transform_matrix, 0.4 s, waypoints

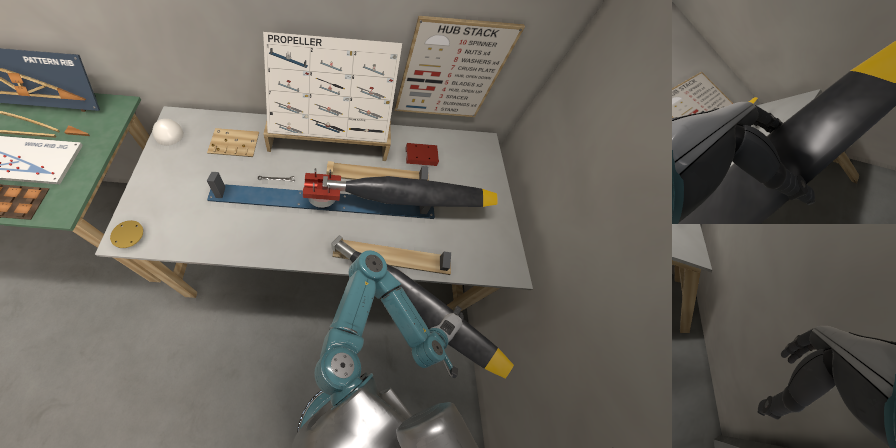R 376 -461 333, 0 0 -100, 100 -9 0, 74, tips 15 2 125, 21 91 126, 4 91 125. L 471 118 124, 32 -7 -94, -93 -22 -30, 96, tips 15 10 123, 21 -103 125, 3 -99 125. Base. Camera 15 225 1199, 32 35 -88, 79 -61 4
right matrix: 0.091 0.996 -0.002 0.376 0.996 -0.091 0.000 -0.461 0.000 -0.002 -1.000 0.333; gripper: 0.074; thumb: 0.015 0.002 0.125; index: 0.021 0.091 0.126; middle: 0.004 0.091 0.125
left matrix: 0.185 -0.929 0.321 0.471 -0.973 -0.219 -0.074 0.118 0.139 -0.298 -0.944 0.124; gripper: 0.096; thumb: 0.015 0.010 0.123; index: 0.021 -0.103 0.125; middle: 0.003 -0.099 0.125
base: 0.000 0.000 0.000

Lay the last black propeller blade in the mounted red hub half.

right matrix: 0.091 0.996 -0.001 0.376 0.996 -0.091 0.000 -0.461 0.000 -0.001 -1.000 0.333; index: 0.021 0.092 0.125; middle: 0.004 0.092 0.125
left matrix: 0.146 -0.934 0.326 0.486 -0.980 -0.181 -0.080 0.110 0.134 -0.308 -0.942 0.127; gripper: 0.081; thumb: 0.014 -0.033 0.124; index: 0.020 -0.078 0.129; middle: 0.005 -0.084 0.125
base: -0.009 -0.007 0.030
